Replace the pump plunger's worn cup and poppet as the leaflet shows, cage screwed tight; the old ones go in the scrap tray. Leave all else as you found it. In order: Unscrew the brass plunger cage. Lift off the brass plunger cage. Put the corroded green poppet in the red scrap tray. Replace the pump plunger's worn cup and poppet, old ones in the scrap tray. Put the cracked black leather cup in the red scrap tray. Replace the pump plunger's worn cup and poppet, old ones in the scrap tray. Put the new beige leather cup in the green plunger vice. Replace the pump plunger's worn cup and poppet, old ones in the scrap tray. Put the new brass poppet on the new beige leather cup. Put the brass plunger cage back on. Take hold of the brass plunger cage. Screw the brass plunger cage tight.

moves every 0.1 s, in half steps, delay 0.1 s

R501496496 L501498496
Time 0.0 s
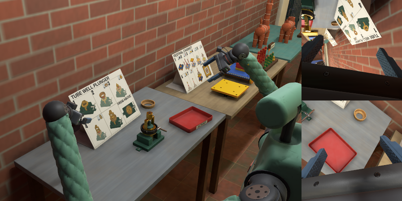C528 R577681658428567519488461591110e697737673 L425680538513552584410471532110e468742421

R501494496 L501494496
R503486496e502486500 L502486498e499492508
R502476498e500478500 L502478498e501482506
R502468498e500468500 L503468496e501472506
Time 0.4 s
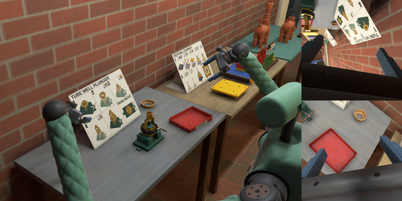C528 R577680658428567519488461591110e697736673 L425678538513553584410472532110e468741421

R501460496e502458500 L501460496e499464506
R501452496e504448503 L501452496e499458508
R503444496e504440503 L501446496e498454510
R503448496e504444503 L500448498e498456510
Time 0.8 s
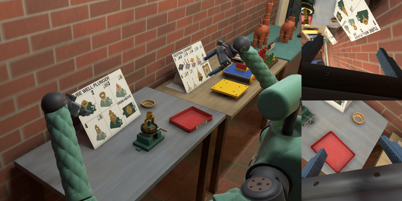C528 R577671658428567519488461591110e697728673 L425670538513553584410472532110e468733421

R500456498e502454500 L500458498e499462508
R500456498e502454500 L500458498e499462506
R501456496e502454500 L501456496e501462506
R503456496e502454500 L503456496e501460506
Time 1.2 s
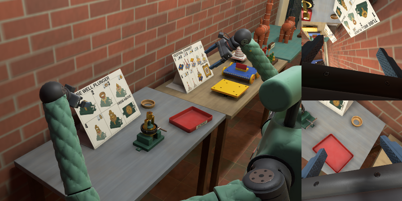C528 R577661658428567519488461591110e697718674 L425660538513553584410471532110e468724422

R503454496e502454500 L503456496e499460506
R501454496e502452500 L501456496e499460508
R501458496e500456500 L501458496e501462506
R500454498e502452500 L502454498e499458508
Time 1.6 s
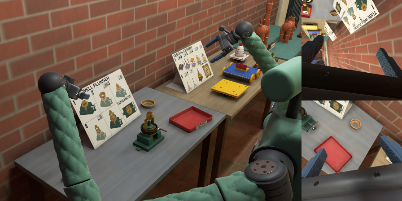C528 R577653658428567519488461591110e697709674 L425651538513553584410472532110e468715421

R502452498e502450500 L502454498e499458508
R503458496e502456500 L501460496e501462506
R501454496e502452500 L501454496e499458508
R501456496e502452500 L501454496e499460508
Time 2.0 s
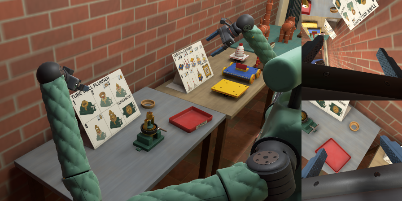C528 R577644658428567519488461591110e697700673 L425642538513553584410472532110e468706421

R503456496e502454500 L503456496e499462508
R503458496e502456500 L501460496e501464508
R501454496e502452500 L501456496e501460508
R501454496e502452500 L503456496e501458506
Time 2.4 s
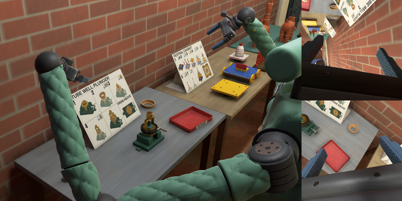C528 R577635658428567519488461591110e697691673 L425633538513553584410472532110e468697422

R503450496e502448500 L503450496e499454508
R503450496e502448500 L501450496e499454508
R501458496e500456500 L501458496e501460506
R501468496e500466498 L501468496e501468504
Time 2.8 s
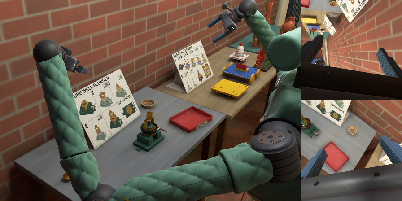C528 R577625658428567519488461591110e697682673 L425623538513553584410471532110e468687421

R501478496e502476498 L501478496e501480506
R503488496 Le501494508
hold
hold
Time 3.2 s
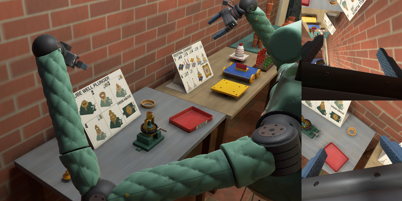C528 R577622658428567519488461591110e697678673 L425620538513553584410471532110e468682421

R501494496
L503494496
L503496496500500500460
L513508506499512518460
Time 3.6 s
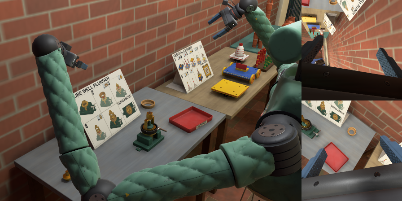C528 R577622658428567519488461591110e697678673 L425620538513553584410472532110e468682421

L529526517496526542460
L540538527496538558471
L543542530495544562500
L545544531495548562500
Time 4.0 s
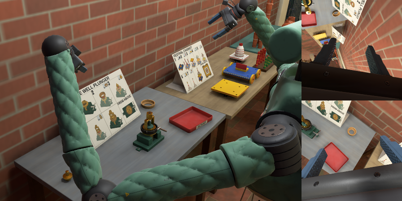C528 R577622658428567519488461591110e697678673 L431627543512559580432447550055e468684422

L545544531495548562500
L544542528493550560500
L544542528494552558500
L544542528494554556500
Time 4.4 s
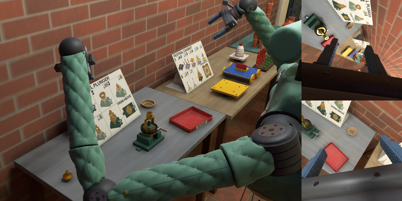C528 R577621658428567519488461591110e697677673 L441637550511569572485430569055e468685425

L544542528492554553500
L543542530493556552500
L543542530493558552500
L546544529493560552500
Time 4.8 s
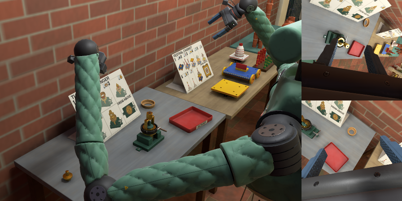C528 R577621658428567519488461591110e697677673 L450647558510577563542439567055e468686429

L544540528491560547500
L544542528492564545500
L543542530492564545500
L544542528490564543500
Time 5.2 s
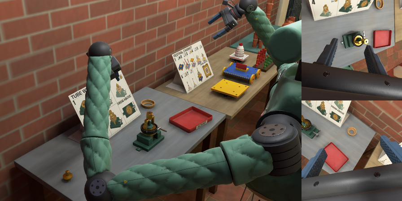C528 R577621658428567519488461591110e697677673 L459657565509584554585466540055e468685434

L546540529491568541500
L544540528491568537500
L543542530489568537500
L544540528490568535500
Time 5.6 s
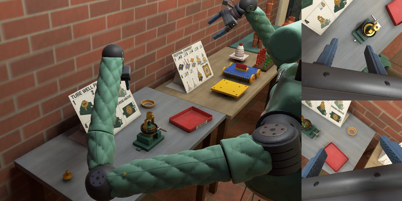C528 R577621658428567519488461591110e697677673 L468667572507590543600496492055e467684440

L544540528490570533500
L544540528489570528500
L544540528489570526500
L544540528489572525500
